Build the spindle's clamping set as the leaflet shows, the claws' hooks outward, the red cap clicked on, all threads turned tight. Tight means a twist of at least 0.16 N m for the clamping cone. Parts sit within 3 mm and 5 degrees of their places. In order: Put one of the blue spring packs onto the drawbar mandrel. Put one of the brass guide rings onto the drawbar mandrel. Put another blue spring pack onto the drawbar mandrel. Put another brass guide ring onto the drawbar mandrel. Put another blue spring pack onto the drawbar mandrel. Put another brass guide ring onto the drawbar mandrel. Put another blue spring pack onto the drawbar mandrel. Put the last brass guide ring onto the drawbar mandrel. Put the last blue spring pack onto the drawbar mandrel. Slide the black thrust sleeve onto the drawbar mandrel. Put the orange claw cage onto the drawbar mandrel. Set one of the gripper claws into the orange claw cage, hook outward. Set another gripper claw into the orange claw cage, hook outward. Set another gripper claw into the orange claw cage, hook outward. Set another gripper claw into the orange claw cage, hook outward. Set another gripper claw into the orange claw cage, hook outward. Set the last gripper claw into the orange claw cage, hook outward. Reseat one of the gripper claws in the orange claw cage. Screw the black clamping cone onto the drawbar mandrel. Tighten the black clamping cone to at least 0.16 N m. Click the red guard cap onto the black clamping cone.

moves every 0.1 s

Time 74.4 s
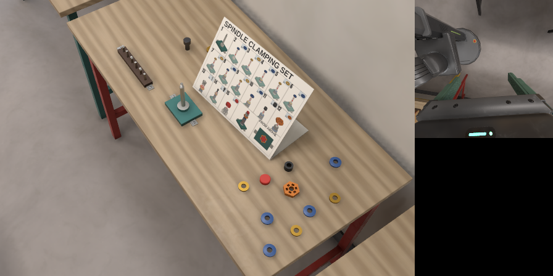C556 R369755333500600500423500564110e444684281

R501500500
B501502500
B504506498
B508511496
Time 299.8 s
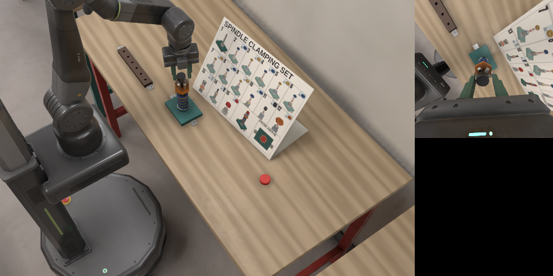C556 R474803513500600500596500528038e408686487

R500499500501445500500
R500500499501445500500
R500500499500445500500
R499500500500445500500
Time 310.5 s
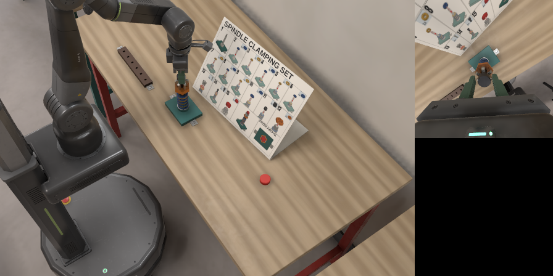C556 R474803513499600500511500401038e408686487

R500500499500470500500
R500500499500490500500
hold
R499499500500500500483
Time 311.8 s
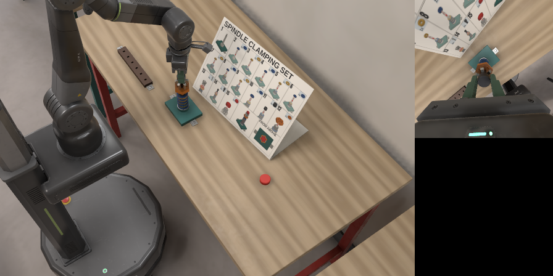C556 R474803513500600500483500401029e408686487

R500500500500555500500
R500500501500555500500
R500500501500555500500
R500500502500555500500
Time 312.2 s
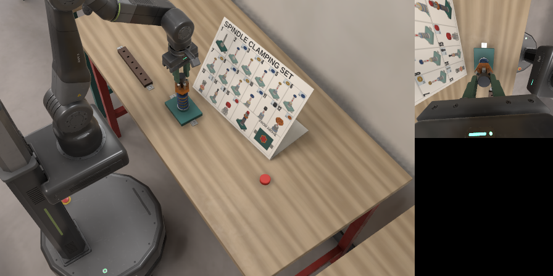C556 R474803512500600500417500445029e408686487

R500500502499556500500
R501500502499556500500
R501500503500555500500
R502500503501555500500
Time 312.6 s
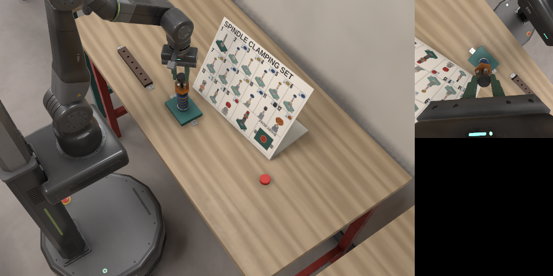C556 R473803512499600499403499524029e408686487

R503500503500555499500
R503500503500556499500
R504500503500556499500
R504500502500555499500
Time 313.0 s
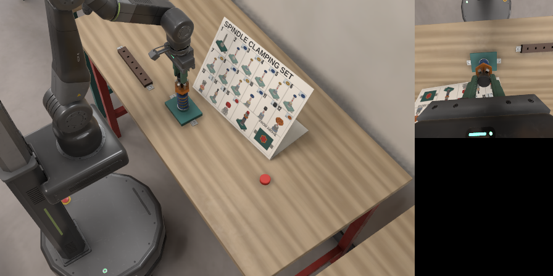C556 R473803512498600499452500588029e408686487

R504500502500555498500
R505500501500555498500
R505500501500555498500
R505500500499555499500
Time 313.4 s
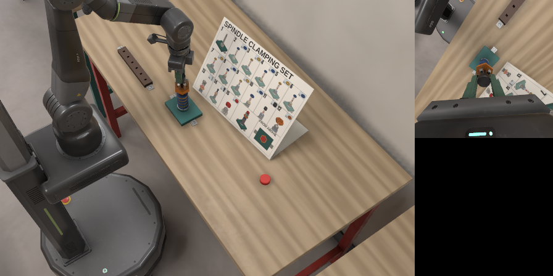C556 R473804513499600500531500595029e408686487

R505500500499556499500
R504500499499556499500
R504500499499555499500
R504500499499555499500
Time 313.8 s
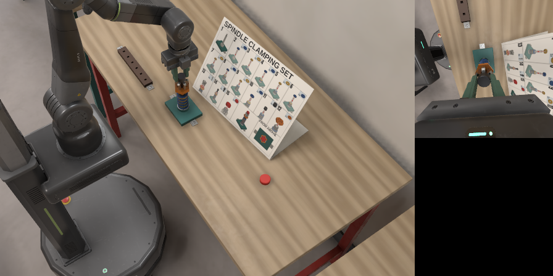C556 R473804513499600501591501541029e408686487

R504500498499555499500
R503500498499555499500
R503500498498555499500
R502500498498555500500
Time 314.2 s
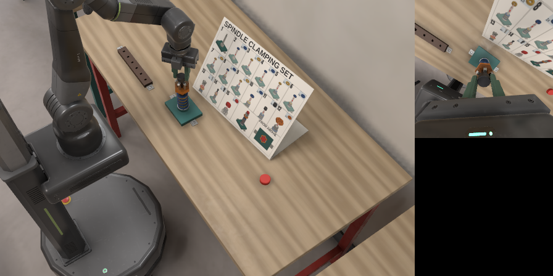C556 R474804513499600500592501462029e408686487

R502500498499550500500
R501500498500531499500
hold
hold
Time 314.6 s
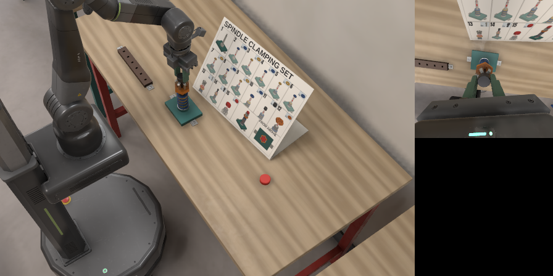C556 R474804513499600501572501430029e408686487

R500500499500500500500
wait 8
R500500500500500500510
R500500500500500500509
hold
hold
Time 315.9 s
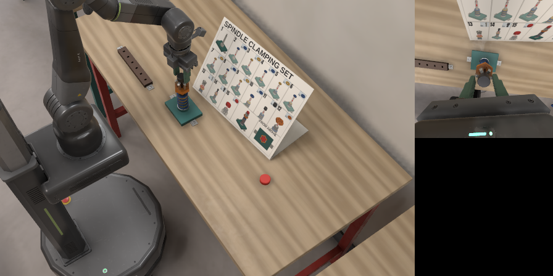C556 R474804513499600501572501430039e408686487

hold
R499499499
R499499499500493500500
R500500499499472500500
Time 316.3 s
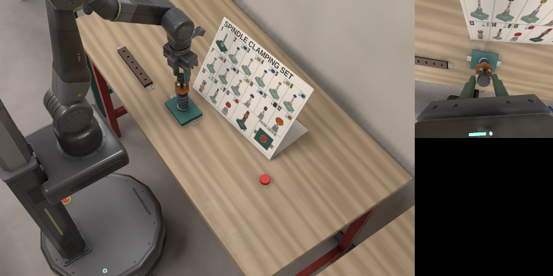C556 R474804513499600500578501437038e408686487

R500500499500454500500
R500500499500446500500
R500499499500445500500
R499500500500445500500
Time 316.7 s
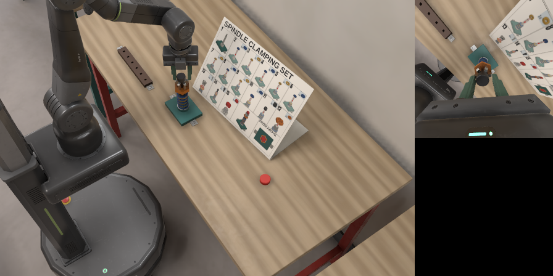C556 R474804513499600500599501511038e408686487

R499500500501445500500
R499500500501445500500
R500499500500445500500
R500499500500445500500
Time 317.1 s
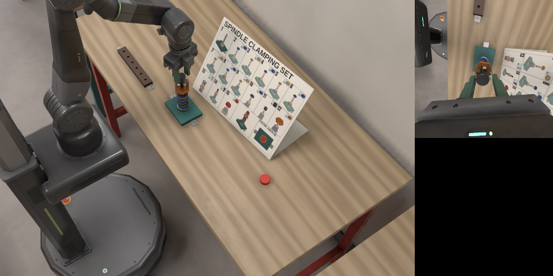C556 R474804513500600500559500581038e408686487

R499500500500445500500
R499500499500445500500
R499500499500445500500
R500499500500445500500
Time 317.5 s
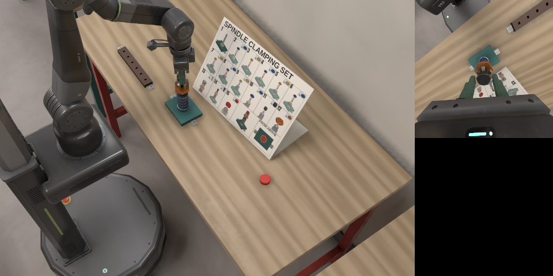C556 R474804513500600500481500598038e408686487

R500499500500445500500
R499500500500445501500
R499500499500445501500
R500500499501445500500
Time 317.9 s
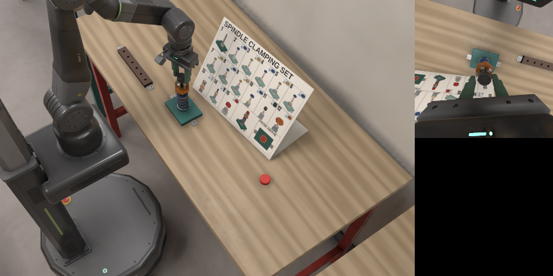C556 R474804513499600500415499553038e408686487

R500499500501445500500
R499499500500445500500
R499500500500445500500
R499500500500445500500
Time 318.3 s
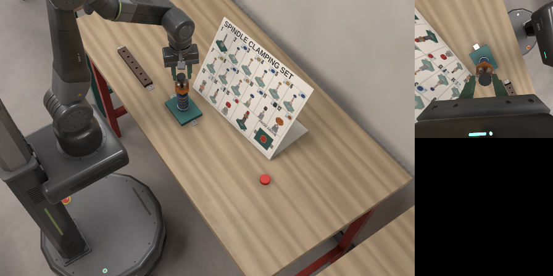C556 R474804513499600500403499474038e408686487

R500500499501445500500
R500499499501445500500
R500499500500445499500
R499500500500445499500
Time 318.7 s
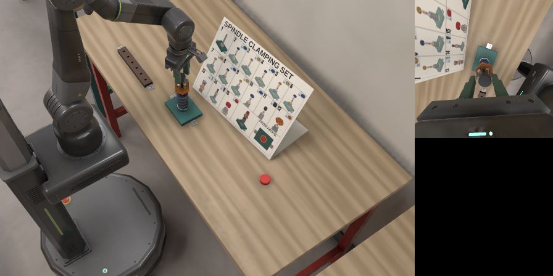C556 R474804513500600500454500411038e408686487

R499500500500445500500
R499500500500445500500
R499500500501452500500
R499499499501472500500
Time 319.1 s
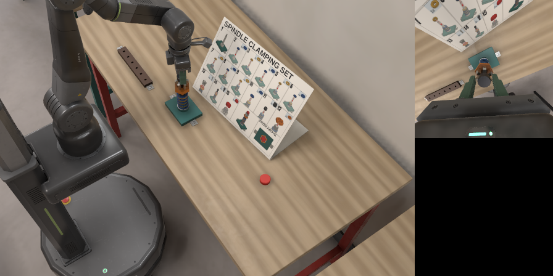C556 R474804513500600500525500403038e408686487

R500499499500491500500
hold
R500500500500500500483
hold
hold
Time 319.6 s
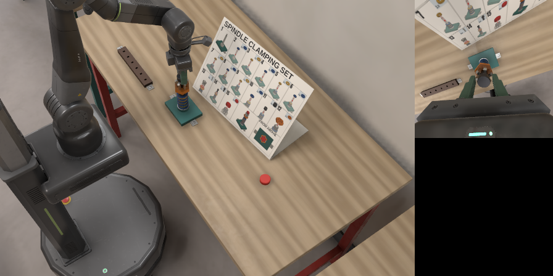C556 R474804513500600500528500404038e408686487

hold
hold
hold
R499500499500507500500
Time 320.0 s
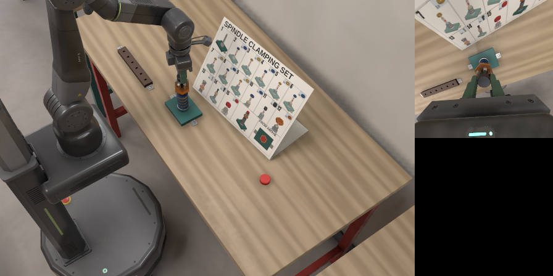C556 R474804513500600500528500404029e408686487

R499500499500527500500
R499500499500546500490
R499500500500554500500
R499500500499555500500
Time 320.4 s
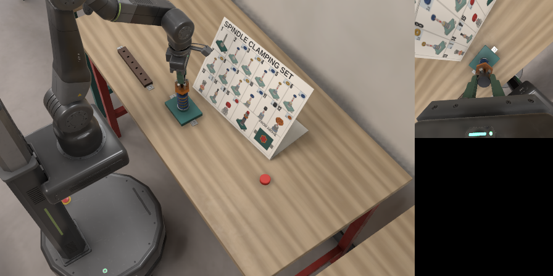C556 R474804512500600500471500404029e408686487

R499500501499555500500
R499500502500555500500
R500500502500555500500
R500500503500555500500
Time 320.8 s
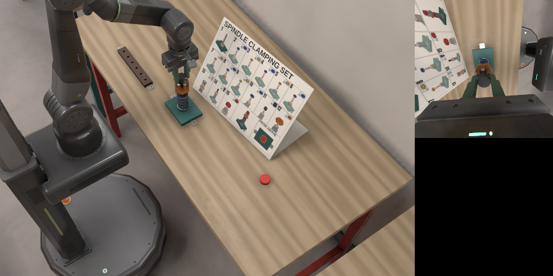C556 R474804512500600500410500456029e408686487

R501500503500555500500
R501500503500555500500
R502500503501555500500
R503500503501555500500
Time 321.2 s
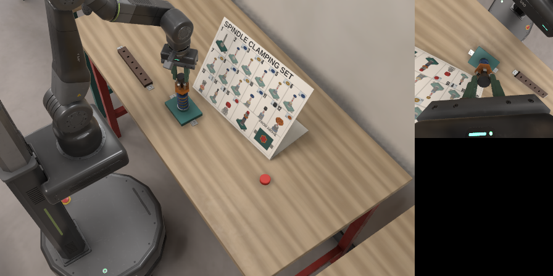C556 R473804512499600499407499536029e408686487

R503500503500555499500
R504500503500555499500
R504500503500555499500
R505500502500555499500
